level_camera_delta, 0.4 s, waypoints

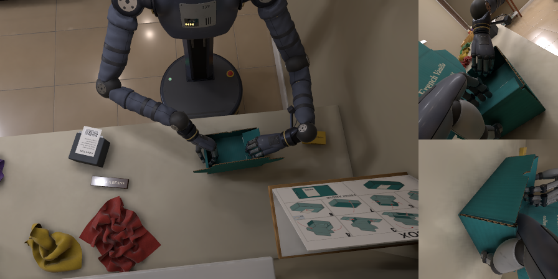R -11 1255 229, -1 71 -71, 99 12 10, 5, tips 13 38 123, 20 58 124, 4 59 125, -13 57 121, -27 58 109. L 191 1218 273, -28 95 -12, 95 30 12, 49, tips 15 -15 124, 21 -78 125, 4 -80 126, -13 -75 121, -27 -77 109. Base. Camera 1279, 0 97 24, 100 0 0

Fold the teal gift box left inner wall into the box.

R500504500500499500495t500517493i500490497m500499500r501499499l500500500 L504512494480495471487t500492500i500506500m500504499r500502500l500503500 B500500500
